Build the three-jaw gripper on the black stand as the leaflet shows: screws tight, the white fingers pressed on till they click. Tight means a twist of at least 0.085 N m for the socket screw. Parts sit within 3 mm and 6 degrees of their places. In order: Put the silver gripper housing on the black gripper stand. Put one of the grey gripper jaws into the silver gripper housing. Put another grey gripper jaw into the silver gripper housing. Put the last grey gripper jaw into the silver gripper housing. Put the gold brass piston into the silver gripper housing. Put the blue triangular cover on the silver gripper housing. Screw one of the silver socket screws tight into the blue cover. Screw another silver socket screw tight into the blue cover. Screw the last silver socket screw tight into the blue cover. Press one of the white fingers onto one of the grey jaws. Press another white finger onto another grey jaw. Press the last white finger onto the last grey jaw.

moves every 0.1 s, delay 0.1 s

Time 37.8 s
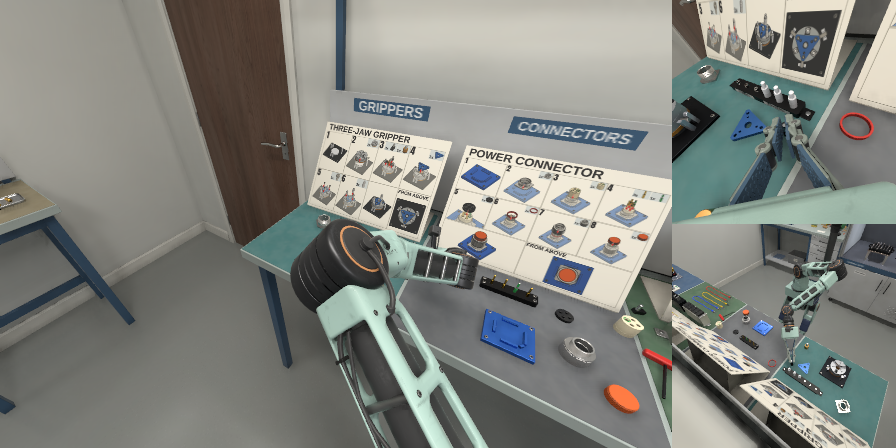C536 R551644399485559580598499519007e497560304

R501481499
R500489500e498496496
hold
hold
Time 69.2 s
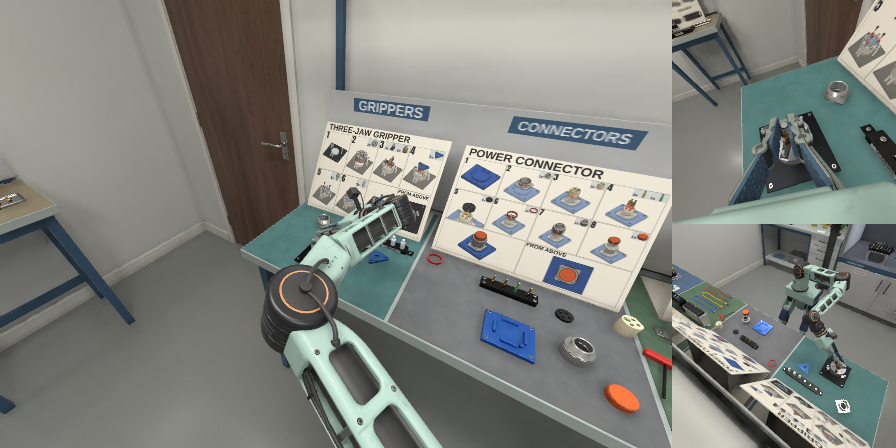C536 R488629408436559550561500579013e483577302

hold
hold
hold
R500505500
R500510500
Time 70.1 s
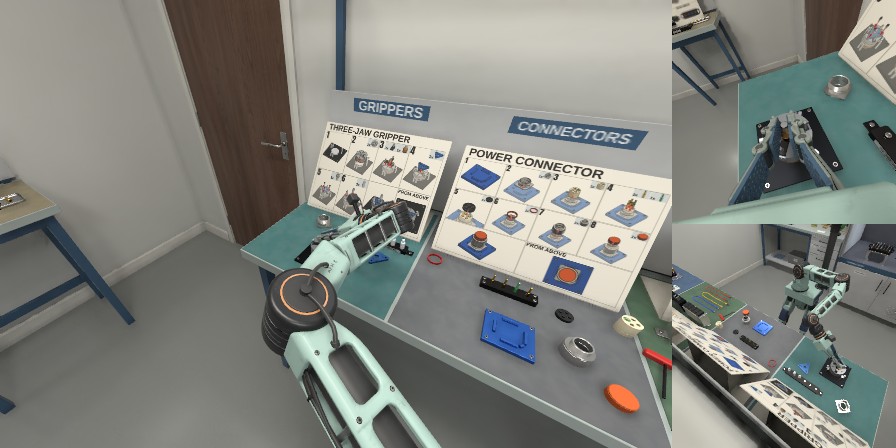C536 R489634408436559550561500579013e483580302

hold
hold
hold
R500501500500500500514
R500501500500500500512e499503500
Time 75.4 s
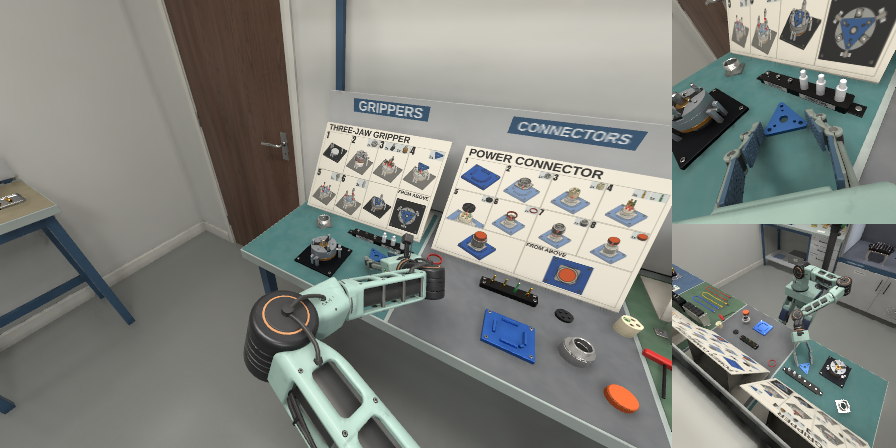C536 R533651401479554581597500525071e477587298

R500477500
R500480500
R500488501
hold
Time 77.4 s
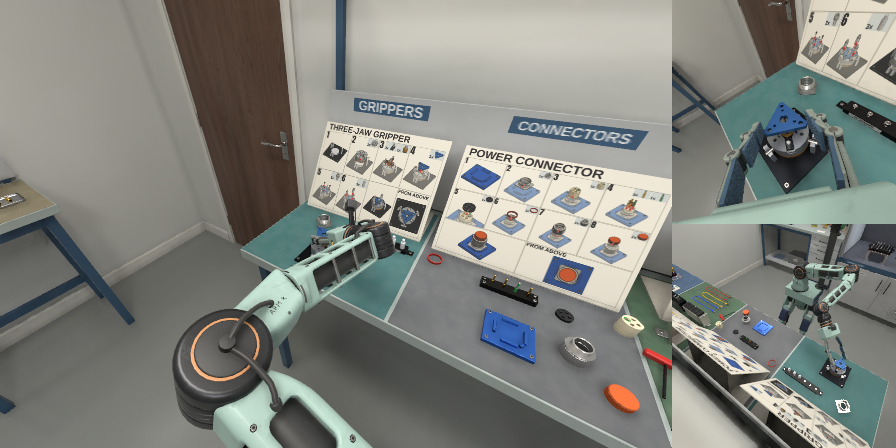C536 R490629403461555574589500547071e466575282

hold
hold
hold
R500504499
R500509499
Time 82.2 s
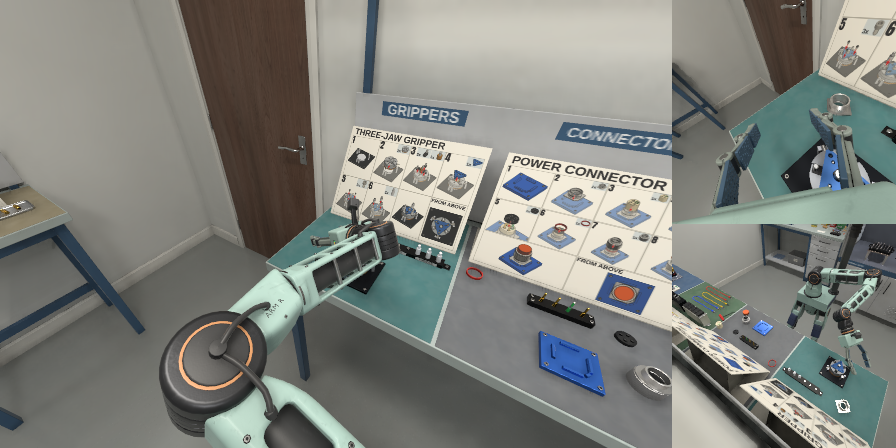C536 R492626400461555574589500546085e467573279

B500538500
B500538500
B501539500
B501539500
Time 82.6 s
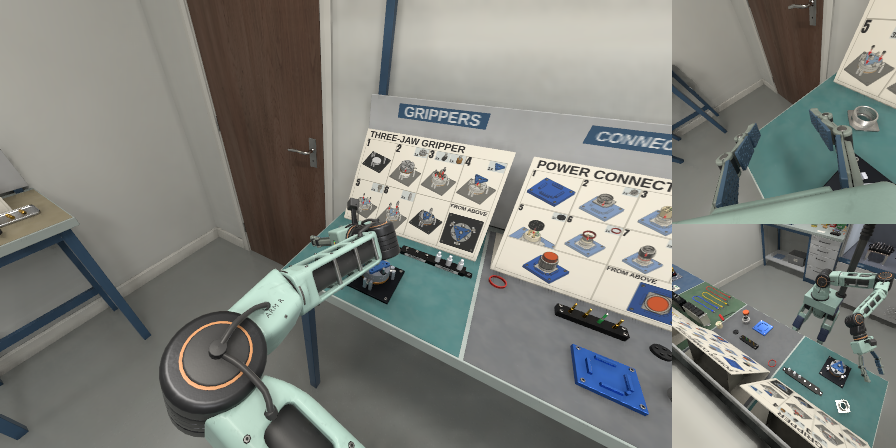C536 R492626400461555574589500546085e467573279

B501539500
B501537500
B501536500
B500534500
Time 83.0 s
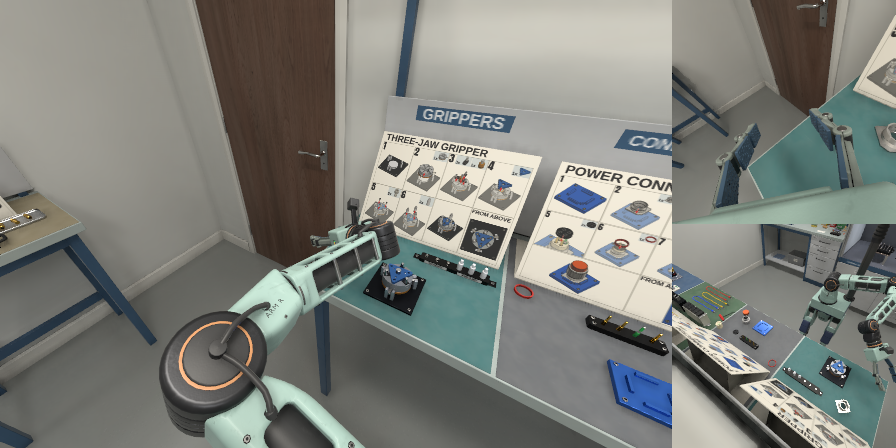C536 R492626400461555574589500546085e467573279

B500532501
B501530501
B501527500
B501525499
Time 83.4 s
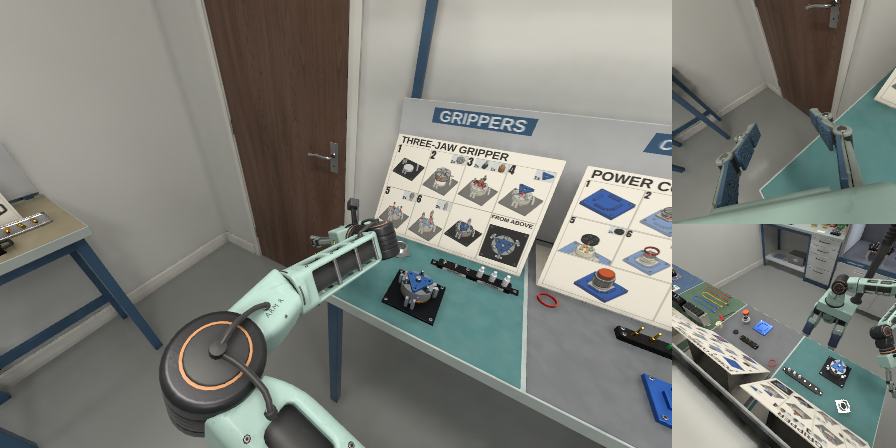C536 R492626400461555574589500546085e467573279

B500522500
B500519500
B500516500
B501513500
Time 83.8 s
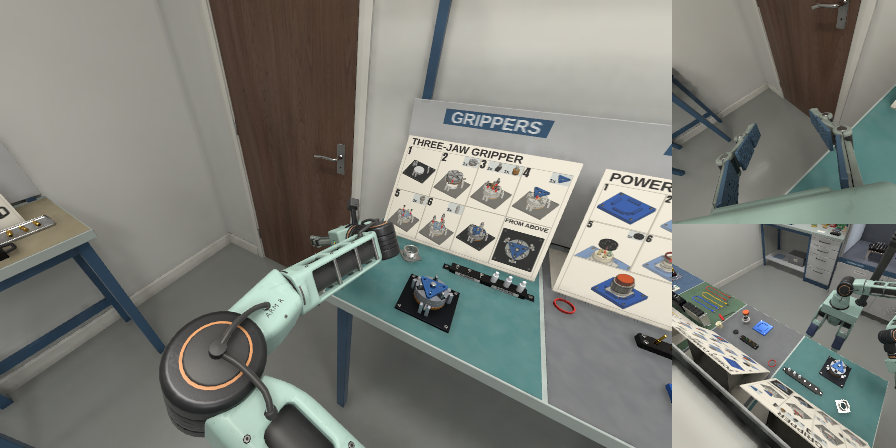C536 R492626400461555574589500546085e466573279

B500509500
B500505500
hold
hold
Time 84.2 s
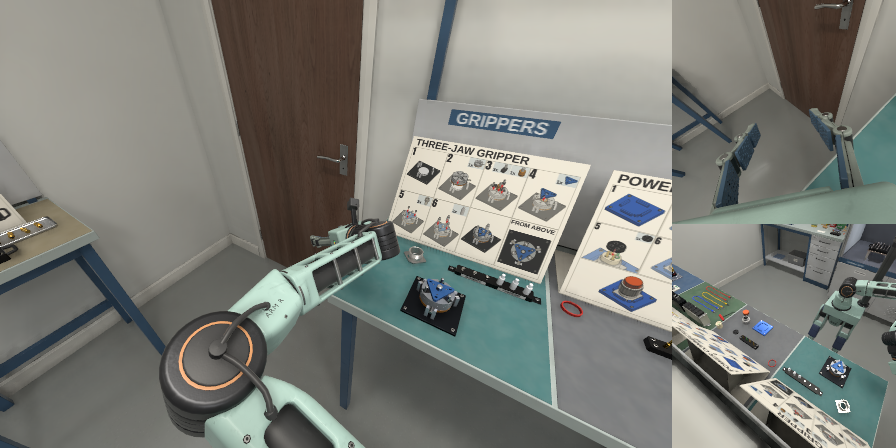C536 R492626400461555574589500546085e465573280

hold
hold
R501499499
R508495493499501499500
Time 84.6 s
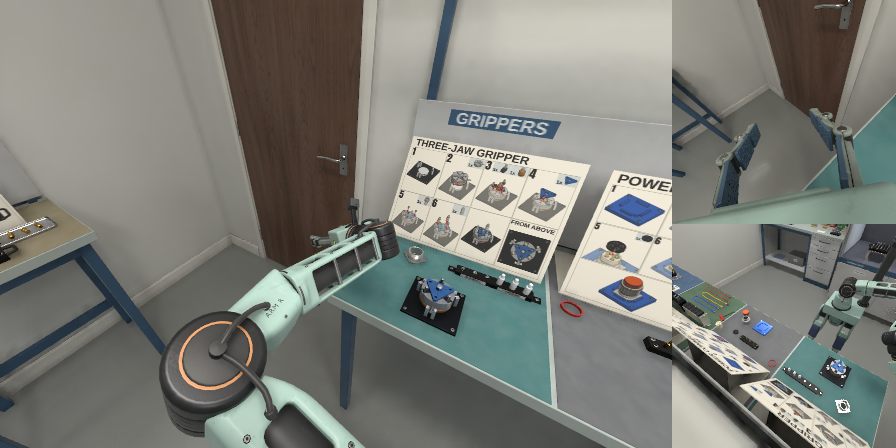C536 R492626400461555574589500546085e465573280

R517491487497502499500
R530492487494503497500
R541496489491505496461e510490509
R549501493488507495500e514493516
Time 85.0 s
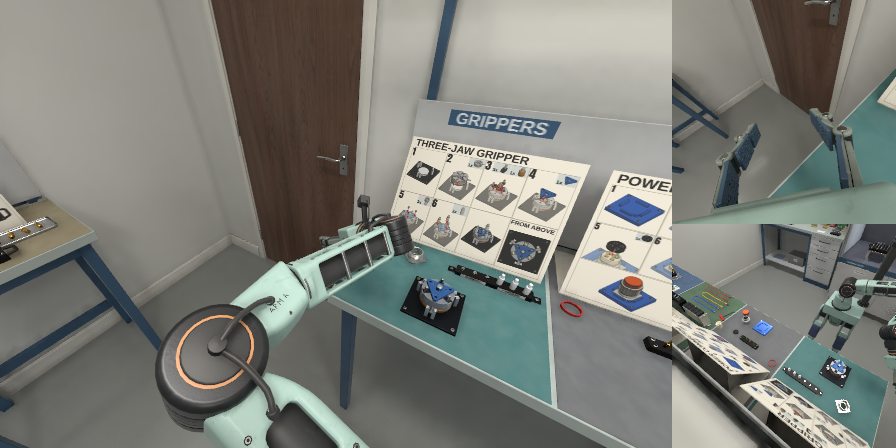C536 R502623395466560572590500543085e466569279

R551503495487507494500e517494520
R552505497486507494500e520497524
R553506497486508494500e521499525
R552506497486508495500e523501526
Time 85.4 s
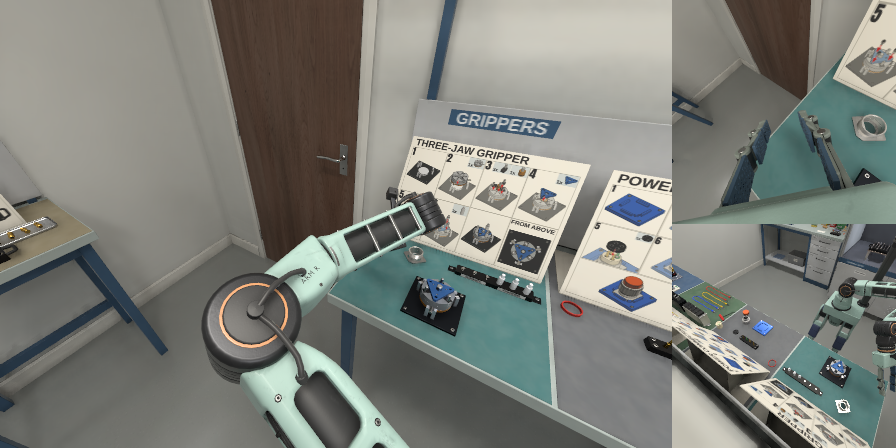C536 R524624392478576562594500533046e474566288

R553505496486508495500e526503527
R552505496486508496500e529504528
R551505496486508496500e532505528
R552505497485508497500e536506528
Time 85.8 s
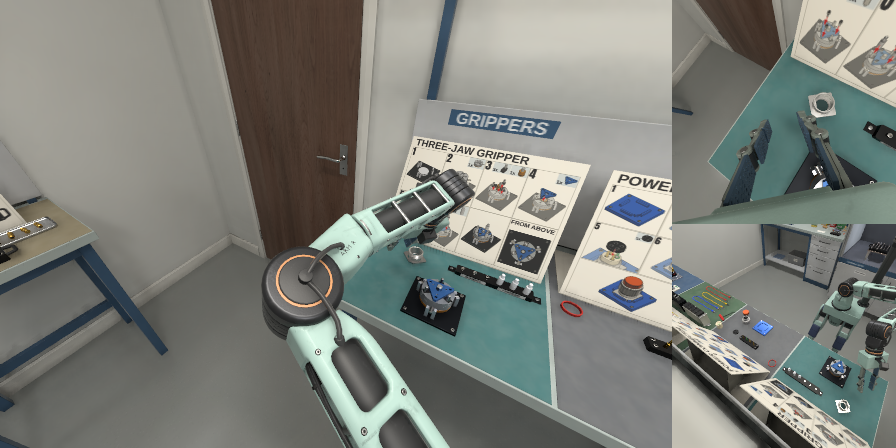C536 R547626391490588546598500522046e485567299

R551506497486508497500e540507528
R551506496486507498500e543508526
R552506496486507498500
R552505496486508498500
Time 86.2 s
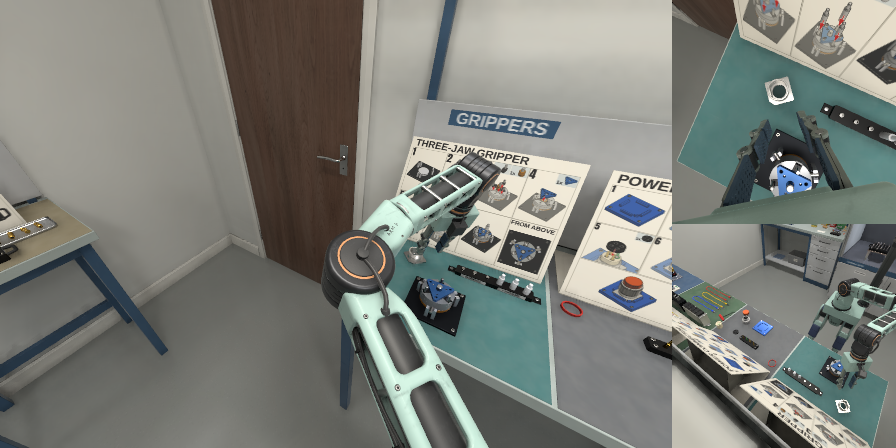C536 R569629389497597526599500511046e503570311

R550506496486508499500
R546509499487507499500
R540512503489506500500
R527514506493504500500
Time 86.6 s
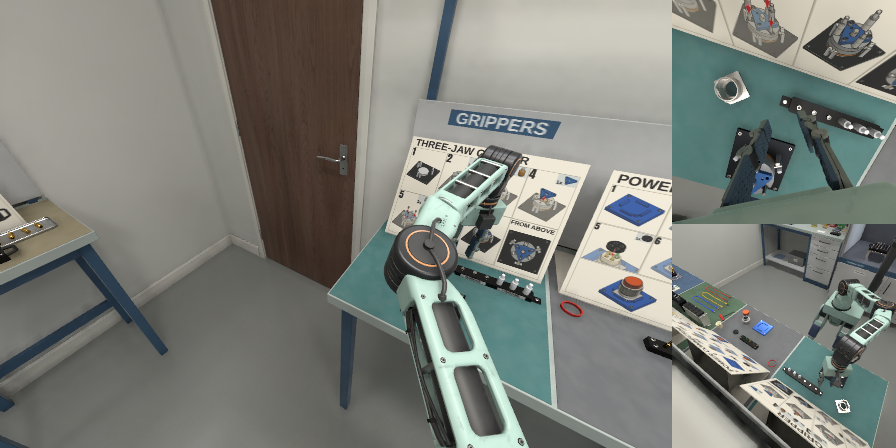C536 R590632388500600505600500500046e527574320

R514514508497502500500
R504509506
hold
hold
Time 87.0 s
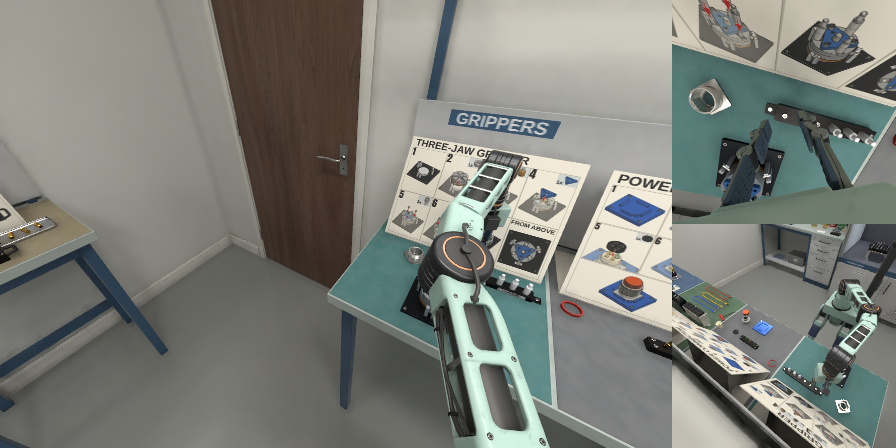C536 R596636390500600500600500497046e543579321

hold
hold
hold
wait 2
R501499501
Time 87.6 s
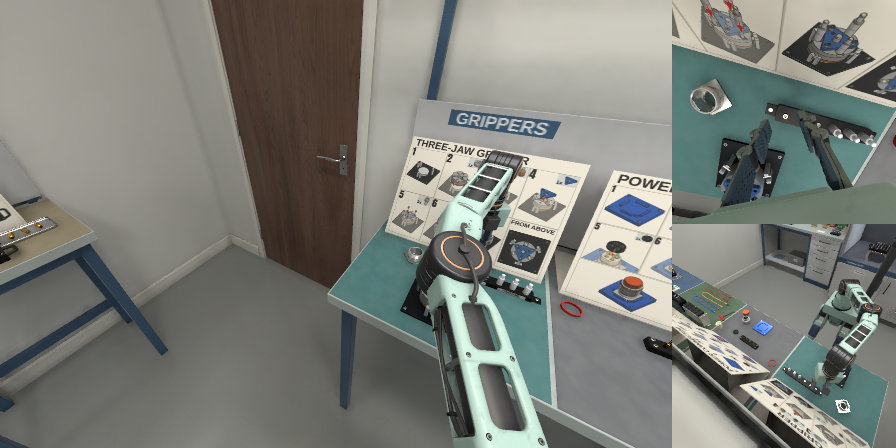C536 R596636390500600500600500497046e542579321

hold
hold
hold
R500500500500500500474
hold
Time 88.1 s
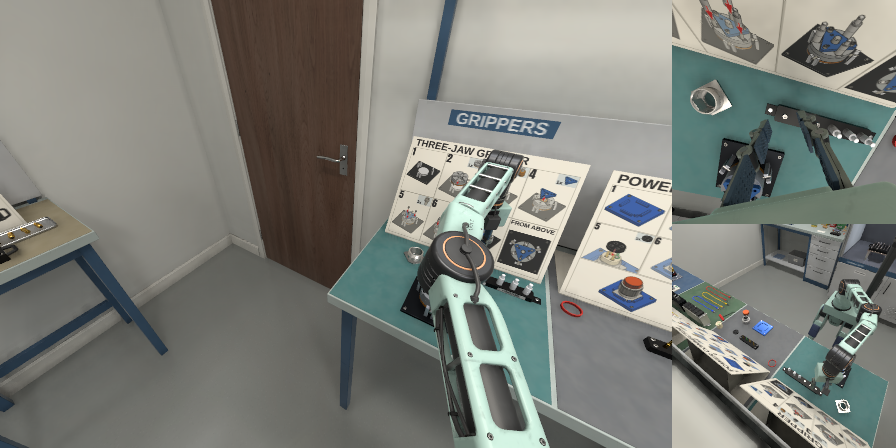C536 R596636390500600500600500497046e543578321

hold
hold
hold
hold
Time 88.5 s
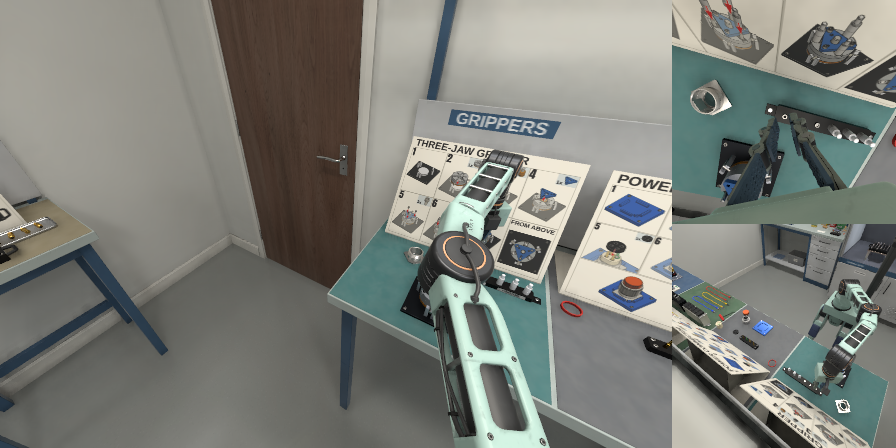C536 R596636390500600500600500497020e543578321

R500502500
R500509499
R500516498
R500519498499500500500
R501518499
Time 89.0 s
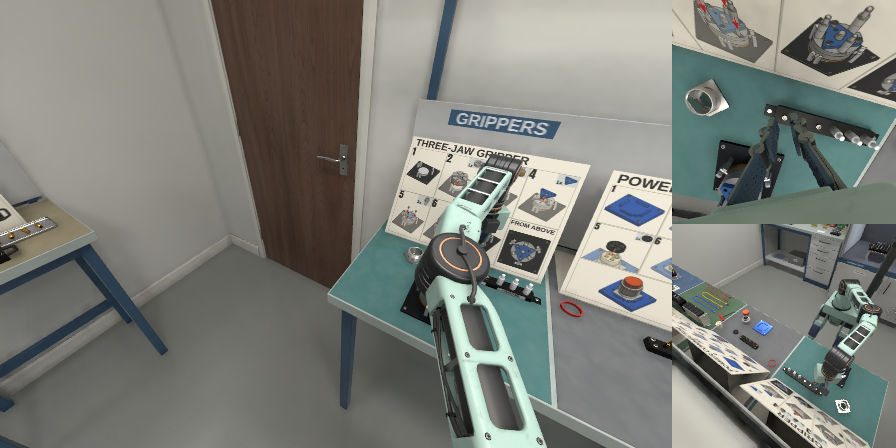C536 R596639390500600500600500497020e541580322

R501515499
R500511500
R500506500
hold
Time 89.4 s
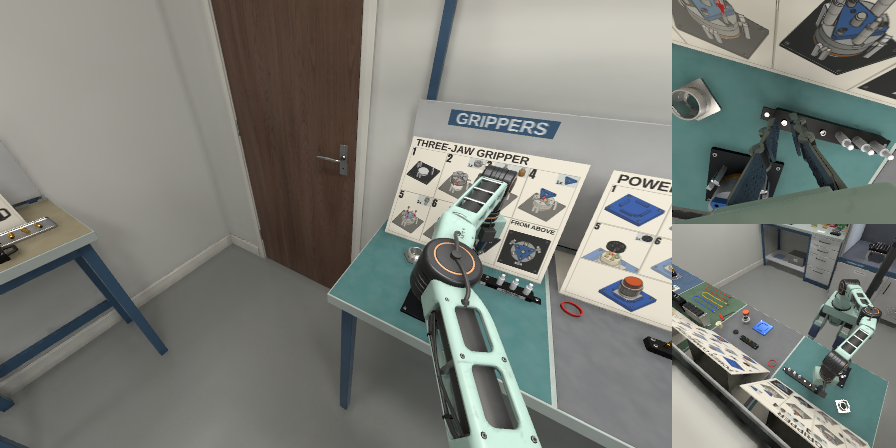C536 R596646390500600499600500497020e540583322

R500500500
R500500500500500500480
hold
hold
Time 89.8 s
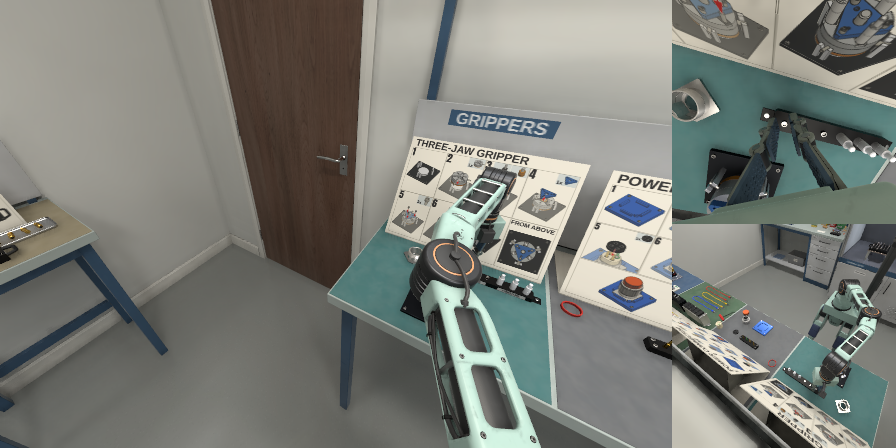C536 R596646390500600499600500497018e540583322

hold
hold
hold
hold
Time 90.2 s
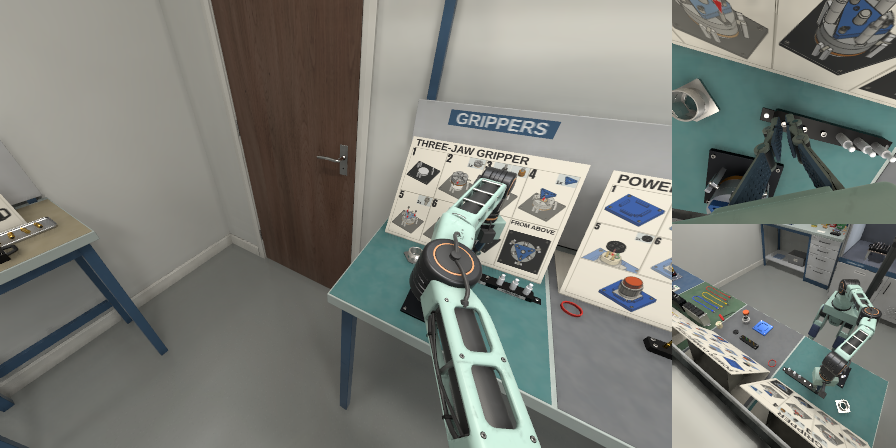C536 R596646390500600499600500497009e540583322

hold
R500493500
R500487500
R500484500
R500487500
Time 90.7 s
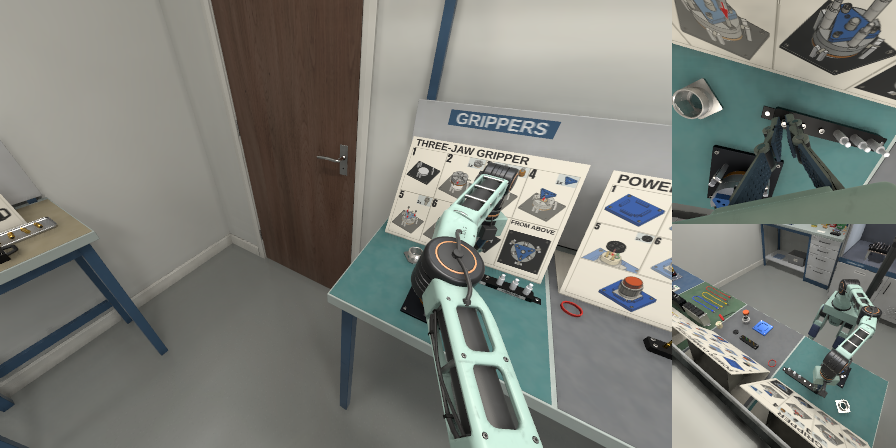C536 R596643390500600500600500497009e541582322

R500492500
hold
hold
hold
hold
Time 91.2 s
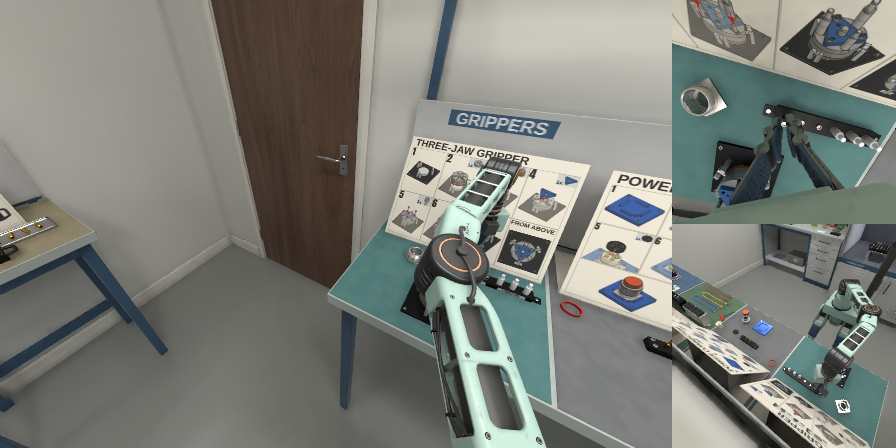C536 R596640390500600499600500497009e542580322

R495492496500496500500e490499499
R488484492500492500500
R480482488500488500500
R475486484500485499500
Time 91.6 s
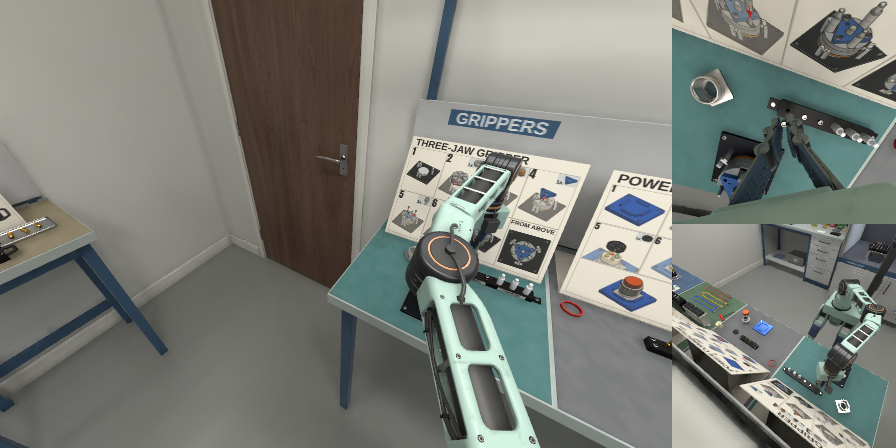C536 R593636387500600500600500505009e537579321

R472488482499482499500
R471489481499481500500
R472489482499482500500
R472490481499482500500
